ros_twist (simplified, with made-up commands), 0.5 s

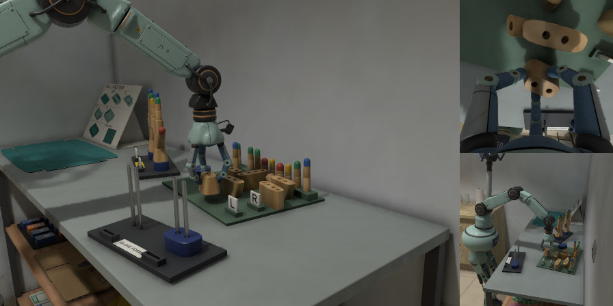R 600 -150 71, 0 0 -100, -35 -94 0, 40, tips 0 -27 145, 25 13 146, -25 13 146. Base. Camera 18 -1014 372, 59 78 -22, 79 -61 -3

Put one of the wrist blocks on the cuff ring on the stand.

twist: {linear: {x: -0.109, y: -0.104, z: 0.153}, angular: {x: 0.00, y: 0.00, z: 0.26}}
gripper: {position: 0.025}
thumb: {thumb_x: 0.000, thumb_y: 0.000, thumb_z: 0.000}
index: {index_x: -0.002, index_y: 0.002, index_z: 0.001}
middle: {middle_x: 0.000, middle_y: 0.000, middle_z: 0.000}
cmd_vel: {linear: {x: 0.000, y: 0.000}, angular: {z: 0.000}}
